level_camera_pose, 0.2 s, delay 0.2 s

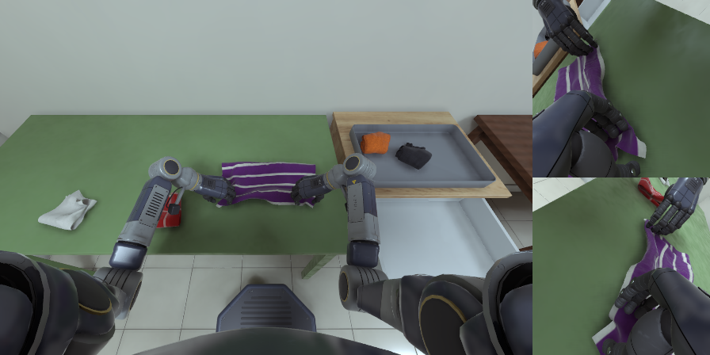R 145 668 343, 0 100 8, -100 0 0, 41, tips 15 19 124, 21 75 126, 4 75 125, -13 76 122, -28 77 109. L -165 671 348, 1 99 13, -100 1 0, 40, tips 15 -20 124, 21 -74 125, 4 -74 126, -13 -75 121, -27 -76 110. Base. Head 0 56. Camera 1491, 0 83 56, 100 0 0
R536667336500600508400500500041t500500500i500500500m500500500r500500500l500500500 L459668337501599513400501500040t500500500i500500500m500500500r500500500l500500500 B500500500 E500500

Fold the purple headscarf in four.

R536669336500600507400500500041 L459669337502599514400502500040
